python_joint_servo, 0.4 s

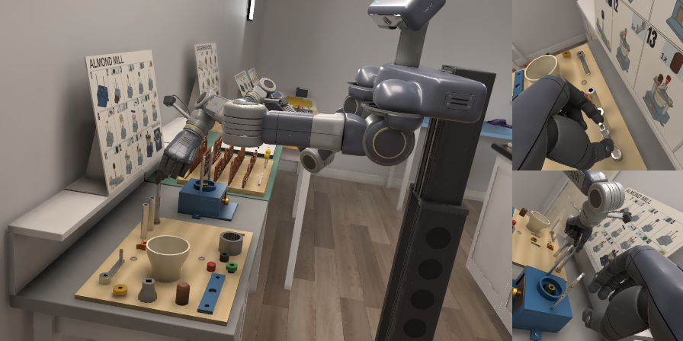R joints 58 48 -28 84 98 -102 -58, 471 -283 216, 22 48 -85, 31 79 53, 20, tips 15 30 124, 21 64 125, 4 64 125, -12 65 122, -28 67 109. L joints -2 87 -93 60 53 -110 153, 600 61 140, 37 0 -93, 0 -100 0, 10, tips 15 -29 125, 16 -65 126, 6 -43 74, -10 -40 66, -21 -39 59. Torso joints 590. Base. Camera 272 1210 549, 7 -95 -29, -99 -11 13
right.servo_j([1.012, 0.832, -0.487, 1.470, 1.708, -1.787, -1.015])
right.gripper.move(0.020)
right.move_thumb(0.015, 0.030, 0.124)
right.move_index(0.021, 0.064, 0.125)
right.move_middle(0.004, 0.064, 0.125)
right.move_ring(-0.012, 0.065, 0.122)
right.move_little(-0.028, 0.067, 0.109)
left.servo_j([-0.031, 1.523, -1.616, 1.039, 0.928, -1.918, 2.676])
left.gripper.move(0.010)
left.move_thumb(0.015, -0.029, 0.125)
left.move_index(0.016, -0.065, 0.126)
left.move_middle(0.006, -0.043, 0.074)
left.move_ring(-0.010, -0.040, 0.066)
left.move_little(-0.021, -0.039, 0.059)
torso.move(0.590)
base.move(0.000, 0.000, 0.000)

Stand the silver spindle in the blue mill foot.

right.servo_j([1.012, 0.835, -0.486, 1.471, 1.710, -1.787, -1.012])
right.move_thumb(0.015, 0.029, 0.124)
right.move_middle(0.004, 0.065, 0.125)
left.servo_j([-0.041, 1.444, -1.664, 1.011, 0.898, -1.843, 2.718])
left.move_thumb(0.015, -0.028, 0.124)
left.move_index(0.015, -0.065, 0.126)
left.move_little(-0.021, -0.039, 0.060)
torso.move(0.589)
